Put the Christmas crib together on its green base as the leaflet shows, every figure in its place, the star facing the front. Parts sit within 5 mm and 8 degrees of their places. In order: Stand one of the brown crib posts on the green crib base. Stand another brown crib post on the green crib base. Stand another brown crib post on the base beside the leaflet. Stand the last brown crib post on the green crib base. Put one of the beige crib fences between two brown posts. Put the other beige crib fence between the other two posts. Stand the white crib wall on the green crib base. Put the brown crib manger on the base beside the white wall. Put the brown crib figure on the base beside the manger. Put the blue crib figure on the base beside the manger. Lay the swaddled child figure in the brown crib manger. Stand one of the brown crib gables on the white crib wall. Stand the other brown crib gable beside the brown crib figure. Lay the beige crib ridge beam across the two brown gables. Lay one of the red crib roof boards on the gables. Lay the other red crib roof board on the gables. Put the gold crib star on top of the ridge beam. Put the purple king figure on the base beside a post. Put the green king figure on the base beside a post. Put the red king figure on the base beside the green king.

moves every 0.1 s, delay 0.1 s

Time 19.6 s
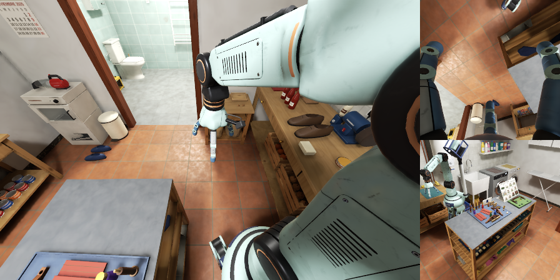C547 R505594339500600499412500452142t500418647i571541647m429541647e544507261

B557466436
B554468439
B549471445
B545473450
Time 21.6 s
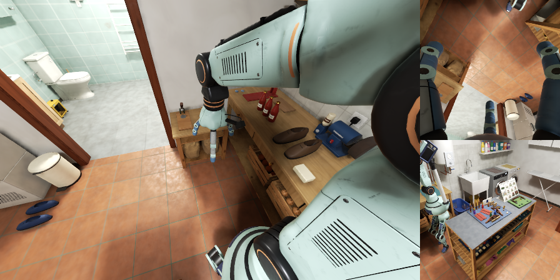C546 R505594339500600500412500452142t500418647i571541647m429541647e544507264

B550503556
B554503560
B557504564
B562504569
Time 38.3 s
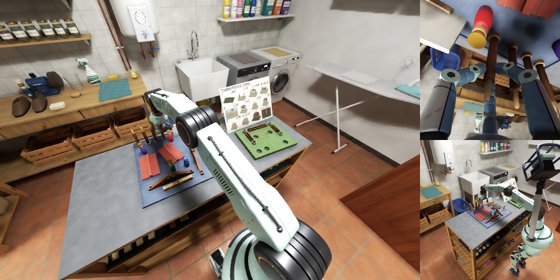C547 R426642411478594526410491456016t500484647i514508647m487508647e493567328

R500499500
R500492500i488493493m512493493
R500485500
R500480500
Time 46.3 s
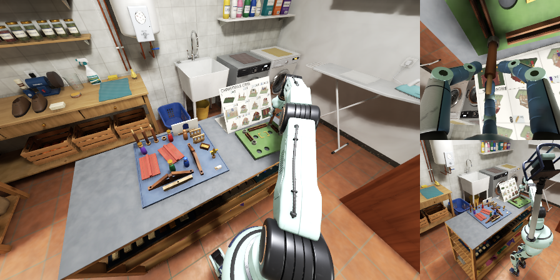C547 R609639443506596528411492546030t500477646i520511646m480511646e575573344

R480461486
R468473477500498501500
R459489468500497501500
R454495464499496502500
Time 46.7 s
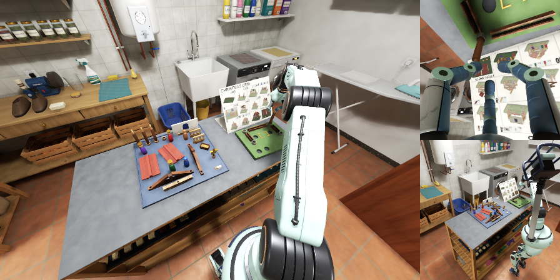C547 R598624435504596529410491543030t500477646i520511647m480511646e569555338

R451496463499496502500
R450496462499497502500
R451496462499497502500
R451496463499496502500
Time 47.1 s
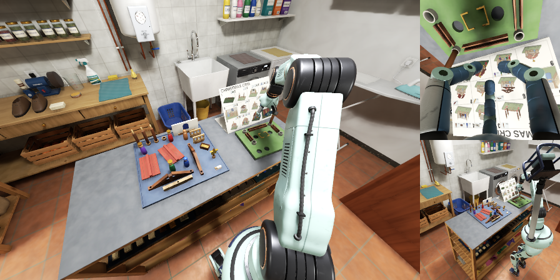C547 R576622419501596529408489539030t500477646i520511647m480511646e557534324

R451496464499496503500
R450496463499496503500
R450496463499496502500
R450496462499496502500
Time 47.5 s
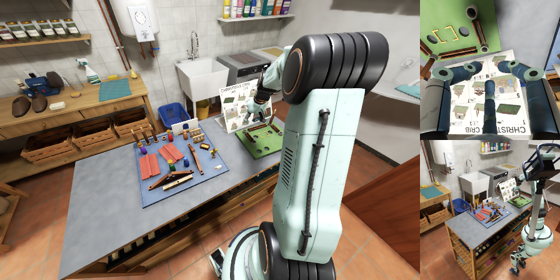C547 R554620402496596529407486533030t500477646i520511647m480511646e548522309

R451496463499497502500
R451496465499497502500
R449496466499496503500
R447496474499496503500
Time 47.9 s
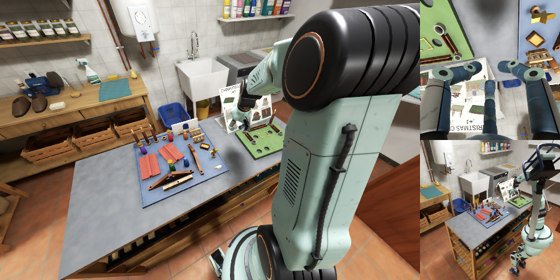C547 R533618386493595529405484529030t500477646i520511647m480511646e541515295

R443495483499496503500
R441495497500496502500
R440496509500496502500
R440497515500496503500
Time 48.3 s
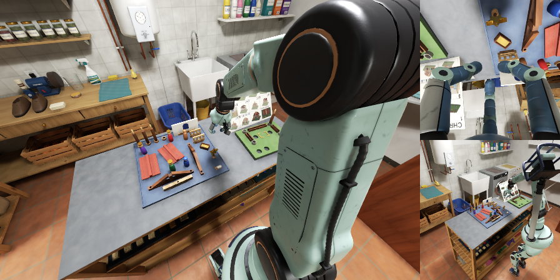C547 R508616381489595529404482523030t500477646i520511647m480511646e536513290

R440496517500496503500
R439495517500496503500
R440496517501496503500
R439496517501496503500
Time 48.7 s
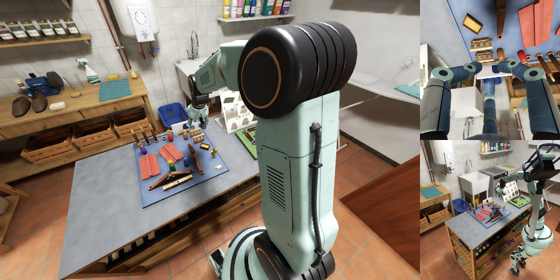C547 R482614387485595528404479518030t500477646i520511647m480511646e528518298

R439496518501496502500
R440496518501496502500
R439496517501496503500
R440496516501497503500
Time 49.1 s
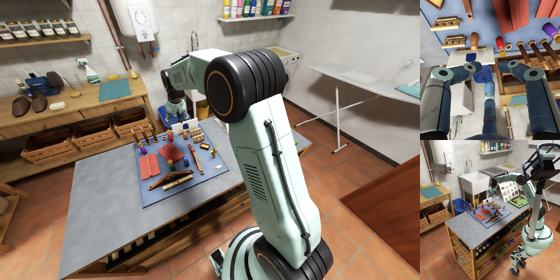C547 R458613394481594528403477513030t500477646i520511647m480511646e516527308

R441496516502497503500
R439496517502496503500
R440498517502496503500
R452512514501497502500
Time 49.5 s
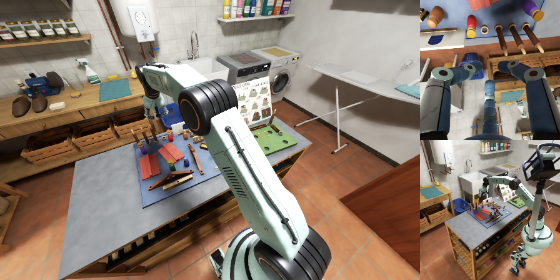C547 R429610401476593528404474507030t500477646i520511647m480511646e501543317

R463528511501498502500
R479534507
R493530503
R500518501
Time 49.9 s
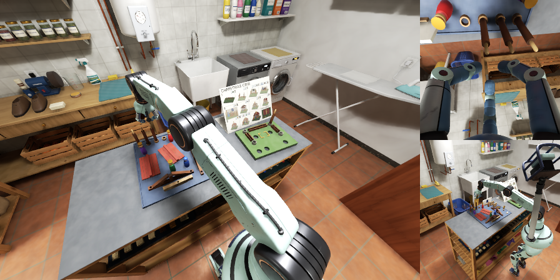C547 R415621405474593528404472504030t500477646i520511647m480511646e490565323

hold
hold
R501512500
R501523500
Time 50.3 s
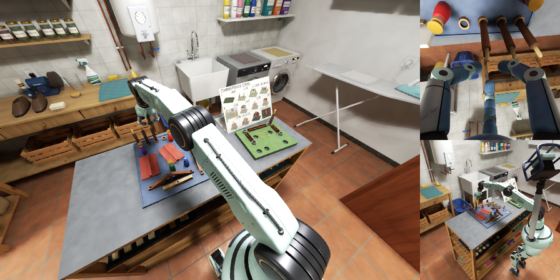C547 R415625405474592528404471504030t500477646i520511647m480511646e490564323

R500529501
R500530501501500500500
R500527500
R500521499
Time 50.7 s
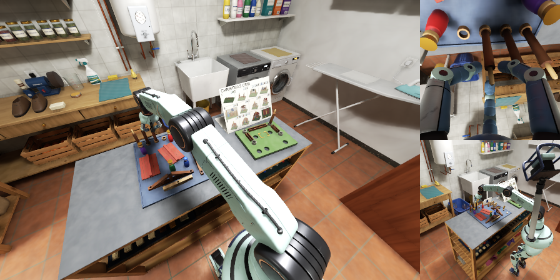C547 R415637405474592529404472504030t500477646i520511647m480511646e490566324

R500512500
R500504500
hold
hold
Rt500510501i495497500m509495501
